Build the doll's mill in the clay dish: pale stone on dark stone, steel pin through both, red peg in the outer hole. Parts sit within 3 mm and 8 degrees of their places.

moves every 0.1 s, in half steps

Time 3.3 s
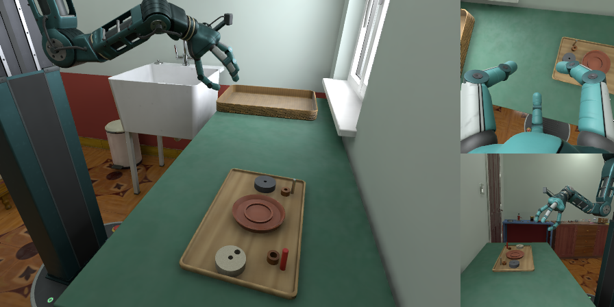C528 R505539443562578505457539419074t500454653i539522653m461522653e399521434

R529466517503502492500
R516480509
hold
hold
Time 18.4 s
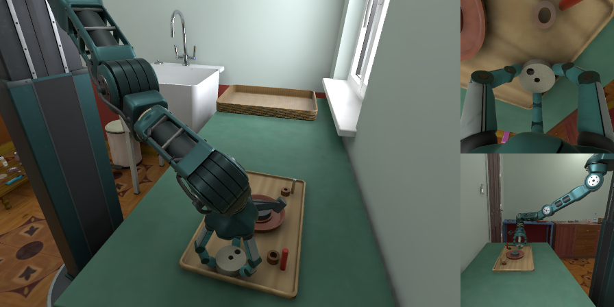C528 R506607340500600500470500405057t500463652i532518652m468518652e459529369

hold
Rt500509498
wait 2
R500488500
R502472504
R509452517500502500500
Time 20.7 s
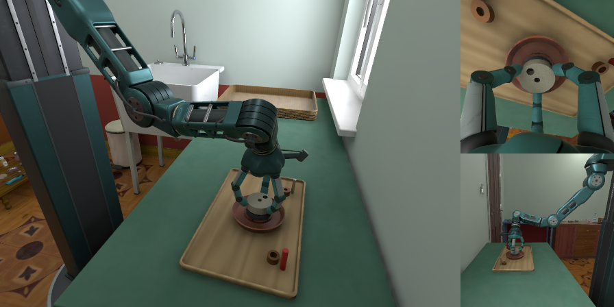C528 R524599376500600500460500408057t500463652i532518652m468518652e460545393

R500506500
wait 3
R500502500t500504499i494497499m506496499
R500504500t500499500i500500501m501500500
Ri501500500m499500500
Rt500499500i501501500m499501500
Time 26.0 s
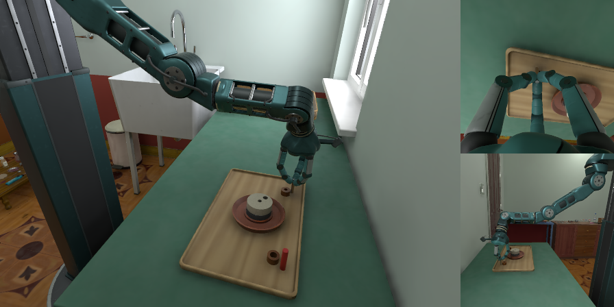C528 R551599399500600500442500418003t500491652i508504652m490506652e478531403

R498472499500502500500
R492452491500504500500
R481438483500508500500
R459442464502512501500
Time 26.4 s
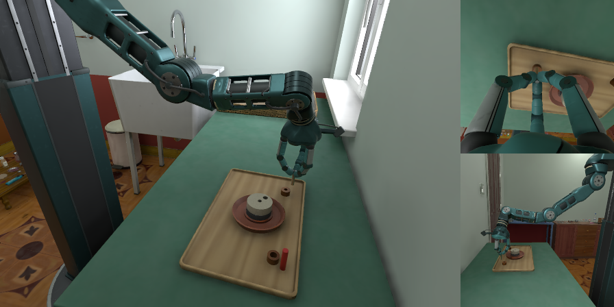C528 R549590397500600500439500420003t500491652i508504652m490506652e475535402

R438456446502514501500
R425476433500516500500
R424494432500516500500
R432504438500514503500
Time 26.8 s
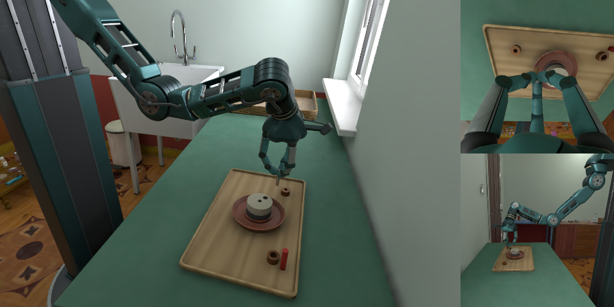C528 R534584384501600500431501428003t500491652i508504652m490506652e464544398

R442506448500512503500
R459510464499508502500
R476514479
R488510489
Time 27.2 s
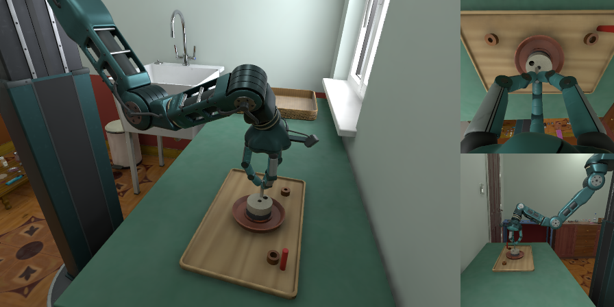C528 R525586376500600500426500432003t500491652i508504652m490506652e457548395

hold
hold
hold
hold
R502502501499502504500
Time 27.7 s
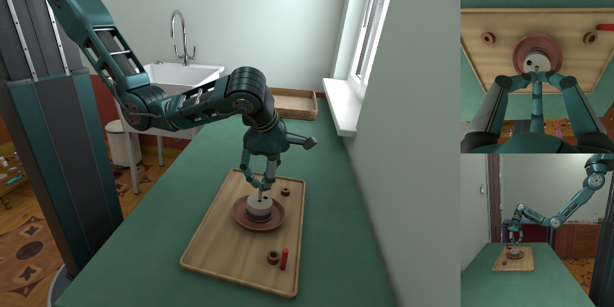C528 R524587376500600500427500432003t500491652i508504652m490506652e457548395

R502506501498502506500
R502510501
R503512500499500502500
R500512500
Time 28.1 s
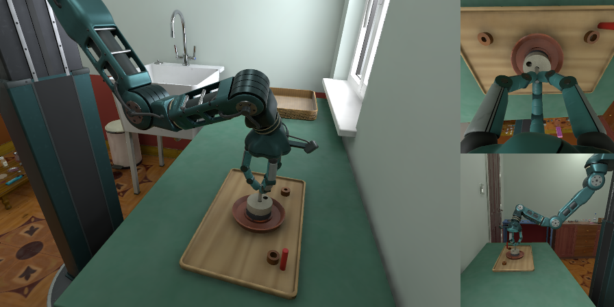C528 R525589376497600499426497433003t500491652i508504652m490506652e458548395

R500510500
R498510499
R498512499
R498512499
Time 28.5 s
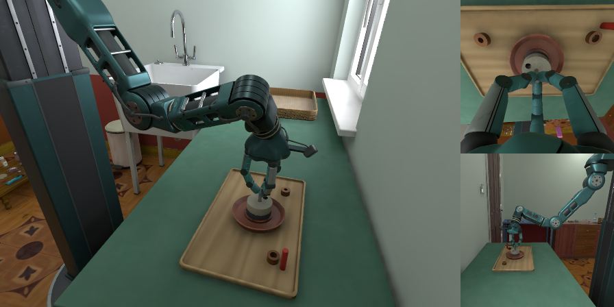C528 R525591375497600499426497433003t500491652i508504652m490506652e457548396

R500512500
R500512500
R500510500
R500510500
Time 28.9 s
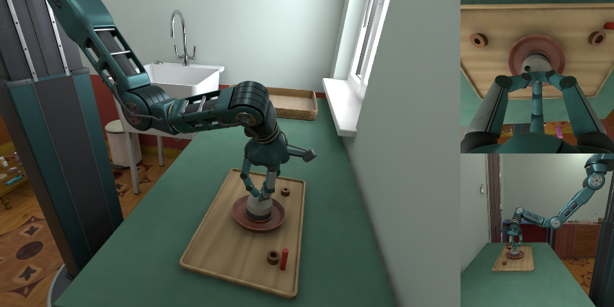C528 R525594375497600499426497433003t500491652i508504652m490506652e457549396

R500512500
R500510500
R500506500
hold
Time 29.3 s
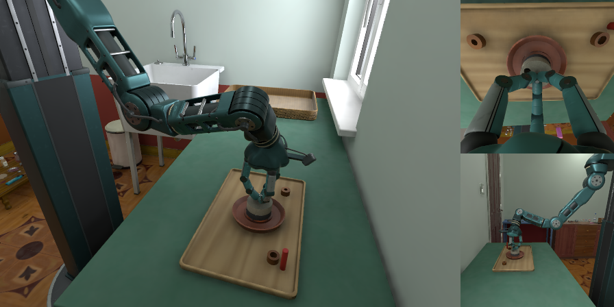C528 R525596375497600499426497433003t500491652i508504652m490506652e457549396

hold
Ri485491490m514491491
Rt500505497i493496495m507495496
R500502500t500499500i500500501m500500501
Ri501500500m499500500
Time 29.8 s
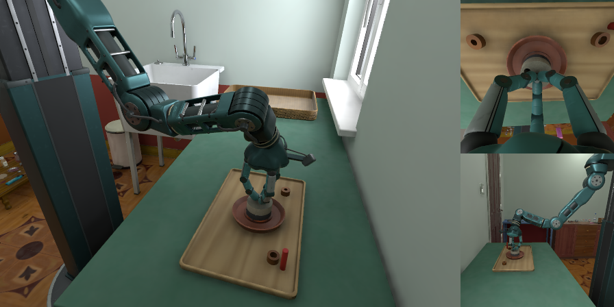C528 R525596375497600499426497433006t500489652i509505653m489506653e457549396

Rt500499500i501501500m499501500
Rt500498500i502501499m499501499
Rt500497499i503502499m498501499
Rt500491500i509505500m492504500
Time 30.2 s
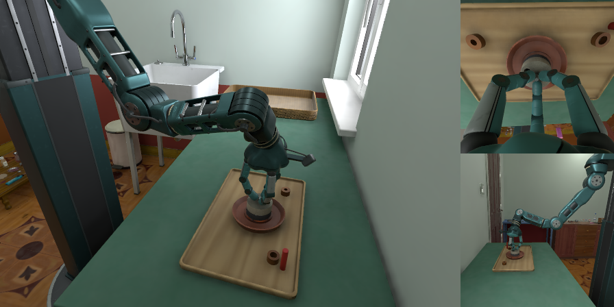C528 R525596375497600499426497433011t500486651i511506652m487507652e457549396

Rt500488500i512507500m490506500
Rt500490501
hold
hold
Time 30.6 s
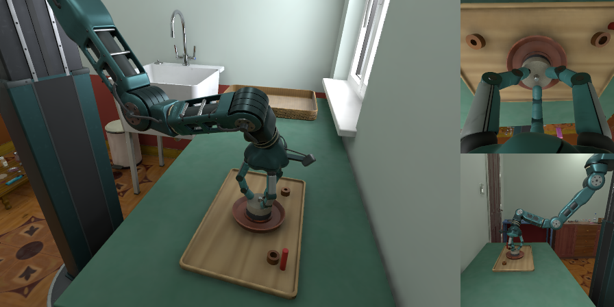C528 R525596375497600499426497433033t500475652i522513652m478512652e457549396

R500486500
R501474496
R508470473500508500500
R510476450500518500500
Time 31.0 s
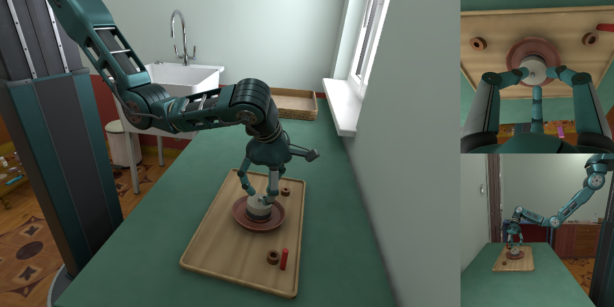C528 R526591372497600499423497436034t500475652i522513652m478513652e458547395

R512486434501528498500
R512496428500534497500
R513498430500534497500
R514500435500534497500
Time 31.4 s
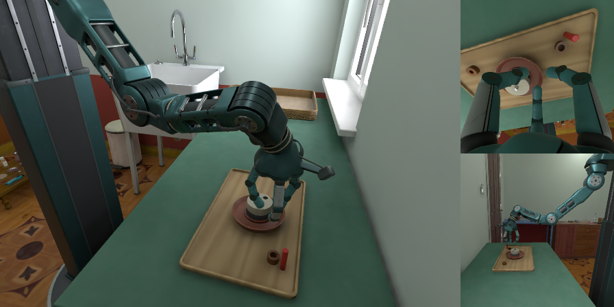C528 R528590357498600500410498456034t500475652i522513652m478513652e460542388

R513500437500536497500
R512502434498536499500
R514504432498534499500
R512508434500530497500
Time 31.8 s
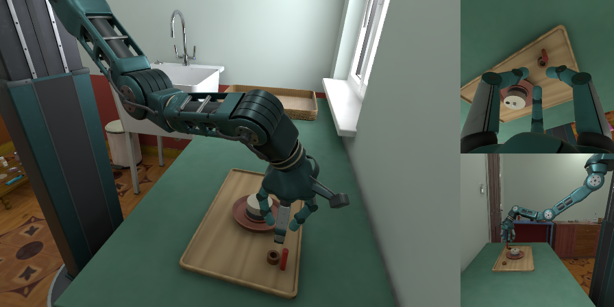C528 R531591343499600501402499481034t500475652i522513652m478513652e463536381

R509514452500522497500
R506516472498512499500
R502512487498506499500
hold
